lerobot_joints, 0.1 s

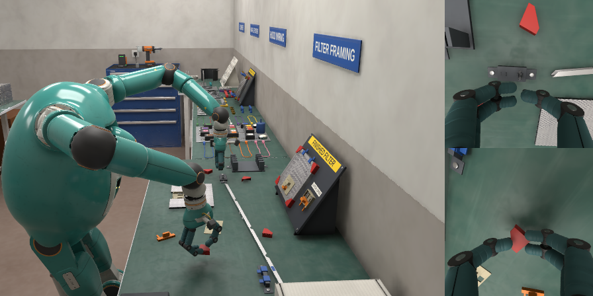R joints 79 85 -90 115 -97 55 17, 421 -327 41, 13 7 -99, -83 -54 -15, 17, tips 0 -18 129, 12 17 130, -12 16 131. L joints 100 64 -110 90 -76 59 -50, 504 292 52, -1 0 -100, 0 -100 0, 5, tips 0 11 129, 12 -11 130, -12 -10 130. Torso joints 474. Base. Camera 409 -1377 676, 6 95 -30, 100 -6 0
{"right_j1.pos": 79.1, "right_j2.pos": 84.7, "right_j3.pos": -90.0, "right_j4.pos": 114.5, "right_j5.pos": -97.4, "right_j6.pos": 54.9, "right_j7.pos": 16.7, "right_grip.pos": 14, "right_thumb_x.pos": 0.0, "right_thumb_y.pos": -17.8, "right_thumb_z.pos": 129.4, "right_index_x.pos": 11.5, "right_index_y.pos": 16.6, "right_index_z.pos": 130.4, "right_middle_x.pos": -11.5, "right_middle_y.pos": 16.2, "right_middle_z.pos": 130.8, "left_j1.pos": 99.9, "left_j2.pos": 64.2, "left_j3.pos": -110.0, "left_j4.pos": 89.7, "left_j5.pos": -76.1, "left_j6.pos": 58.5, "left_j7.pos": -50.3, "left_grip.pos": 4, "left_thumb_x.pos": 0.0, "left_thumb_y.pos": 11.4, "left_thumb_z.pos": 129.2, "left_index_x.pos": 11.5, "left_index_y.pos": -11.1, "left_index_z.pos": 130.3, "left_middle_x.pos": -11.5, "left_middle_y.pos": -10.3, "left_middle_z.pos": 130.4, "t1.pos": 473.5, "forward.pos": 0.0, "left.pos": 0.0, "turn_left.pos": 0.0}

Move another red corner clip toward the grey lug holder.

{"right_j1.pos": 80.8, "right_j2.pos": 84.3, "right_j3.pos": -91.2, "right_j4.pos": 114.8, "right_j5.pos": -100.6, "right_j6.pos": 56.5, "right_j7.pos": 41.5, "right_grip.pos": 2, "right_thumb_x.pos": 0.0, "right_thumb_y.pos": -11.2, "right_thumb_z.pos": 126.1, "right_index_x.pos": 11.5, "right_index_y.pos": 12.3, "right_index_z.pos": 128.3, "right_middle_x.pos": -11.5, "right_middle_y.pos": 11.0, "right_middle_z.pos": 128.5, "left_j1.pos": 100.3, "left_j2.pos": 64.5, "left_j3.pos": -110.0, "left_j4.pos": 90.0, "left_j5.pos": -76.2, "left_j6.pos": 58.7, "left_j7.pos": -50.2, "left_grip.pos": 4, "left_thumb_x.pos": 0.0, "left_thumb_y.pos": 11.4, "left_thumb_z.pos": 129.1, "left_index_x.pos": 11.5, "left_index_y.pos": -11.0, "left_index_z.pos": 130.6, "left_middle_x.pos": -11.5, "left_middle_y.pos": -10.5, "left_middle_z.pos": 130.7, "t1.pos": 472.3, "forward.pos": -0.1, "left.pos": 0.1, "turn_left.pos": 0.0}
